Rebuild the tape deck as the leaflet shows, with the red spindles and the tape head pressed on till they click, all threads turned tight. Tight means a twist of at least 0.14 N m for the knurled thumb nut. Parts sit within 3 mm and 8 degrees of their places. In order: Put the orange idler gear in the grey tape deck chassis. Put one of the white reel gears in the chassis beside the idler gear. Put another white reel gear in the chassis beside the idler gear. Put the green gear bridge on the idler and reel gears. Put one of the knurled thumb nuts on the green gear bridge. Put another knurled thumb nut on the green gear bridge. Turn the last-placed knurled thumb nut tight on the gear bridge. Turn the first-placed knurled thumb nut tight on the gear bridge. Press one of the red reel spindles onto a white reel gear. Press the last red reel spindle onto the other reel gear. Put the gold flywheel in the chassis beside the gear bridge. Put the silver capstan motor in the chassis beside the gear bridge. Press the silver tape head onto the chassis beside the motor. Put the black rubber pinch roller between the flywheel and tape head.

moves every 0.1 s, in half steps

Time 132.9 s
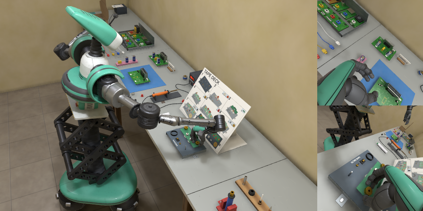C537 R558762524500600500441500581022t515528624i524565625m506564625r490540566l478539560e495701502 L447723731559560447478449417031t515476624i524430625m506430625r490460566l479461560e347723700

Rt500499500i500496500m500495500
Ri500496500m500495500
Ri500496500m500495500
Ri500496500m500501500
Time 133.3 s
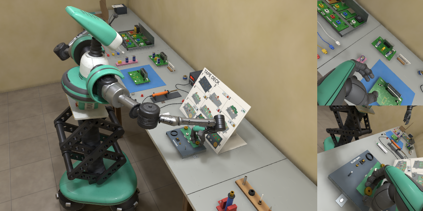C537 R558762524500600500441500581018t515527624i524561625m506559626r490540566l478539560e495701502 L447723731559560447478449417031t515476624i524430625m506430625r490460566l479461560e347723700

Ri500496500m500501500
Ri500496500
Rt500501500i499500500m500499500
Rt501507499i499498499m500497499r500500499l501501499
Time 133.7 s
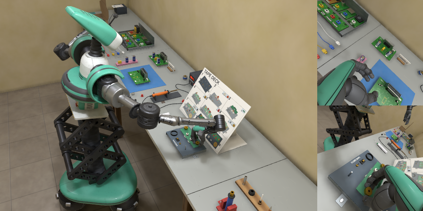C537 R558762524500600500441500581018t515527624i524559626m506560625r490540566l478539560e495701502 L447723731559560447478449417031t515476624i524430625m506430625r490460566l479461560e347723700

Rt501512498i499495498m500494498r500500497l501500497
Rt501514496i499493497m500493497
R500500500500504500500r500500497l501500497
R500500500500540500500t501509498i499494499m500494498r500500497l501500497
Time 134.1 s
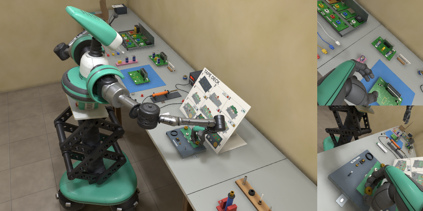C537 R558762524500600500443500582014t515529624i524558625m506559625r490540563l479539557e495701502 L447723731559560447478449417031t515476624i524430625m506430625r490460566l479461560e347723700

R500500502498584500500r500500497
R500500502498612500500t501510498r500500497l500500498
R502502502500618498500t501512497i499495498r500500497l500500498
R504502500500618498500t502514496i499495498m499493497l500500498
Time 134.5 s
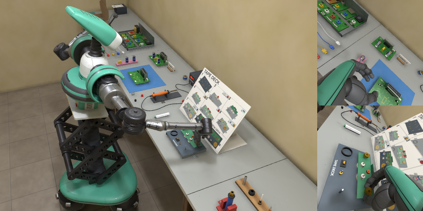C537 R558762525500600499506501600014t514529624i524557625m507559625r491540560l479539554e480699490 L447723731559560447478449417031t515476624i524430625m506430625r490460566l479461560e347723700

R504502500500616498500t503515496r500501498l500501498
R504502500500608498500e425490469
R504502500500596498500r499501498l500501499
R504504500500588500500i498494498r499501499l500501499
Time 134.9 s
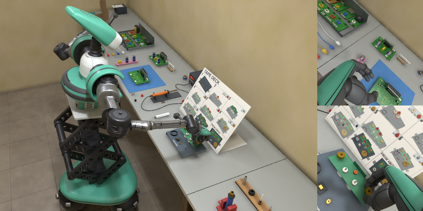C537 R559762525500600500578501563013t515529624i524557625m506558625r490541557l479540552e465696483 L447723731559560447478449417031t515476624i524430625m506430625r490460566l479461560e347722700

R502504498500584500500
R502504498498582500500
R502504498498584500500r500502499l500501499
R502504496498590500500
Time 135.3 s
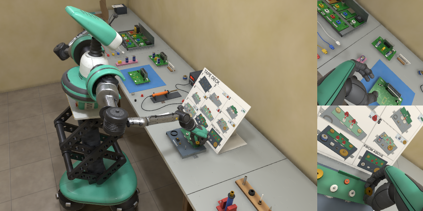C537 R559762525499600500599501517013t514529624i524556625m506559625r490541557l478541551e462694483 L447723731559560447478449417031t515476624i524430625m506430625r490460566l479461560e347722700

R502502496498594500500
R502502496498602500500
R499502494498612500500
R499502494496618500500
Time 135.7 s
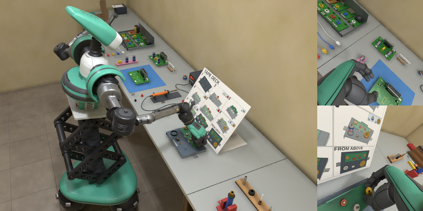C537 R559762524500600502586501449013t514529624i524557625m506559625r490543556l478542551e470696485 L447723731559560447478449417031t515476624i524430625m506430625r490460566l479461560e347722700

R497502494496620502500
R498502496496620502500
R498502496496620502500e588520558
R496500496496620502500
